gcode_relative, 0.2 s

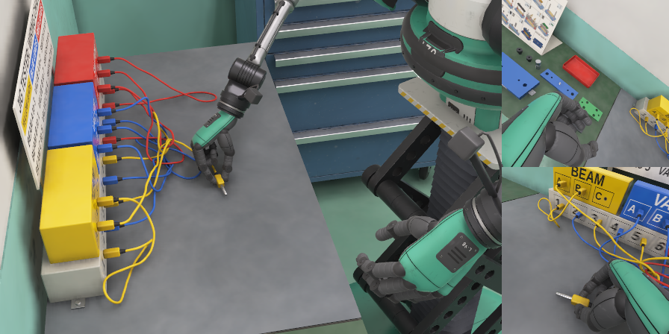R 413 -260 18, 3 39 -92, 99 -13 -2, 2, tips 15 33 124, 16 56 125, 7 44 67, -10 40 58, -21 40 53. L 422 304 318, 14 -81 -57, -81 -42 40, 25, tips 15 -26 124, 21 -67 126, 4 -67 125, -12 -68 122, -27 -69 109. Base. Camera 805 795 939, -32 -71 -62, -90 43 -3

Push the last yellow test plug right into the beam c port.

T1 G91 G1 X-13.8 Y-11.0 Z12.1 A0.0 B0.0 C6.2 S0.0
T1 M100 (middle) 0.0 0.1 -1.4
T1 M100 (little) -0.4 0.6 -1.0
T2 G91 G1 X0.0 Y0.0 Z0.0 A0.0 B0.0 C0.0 S25.6
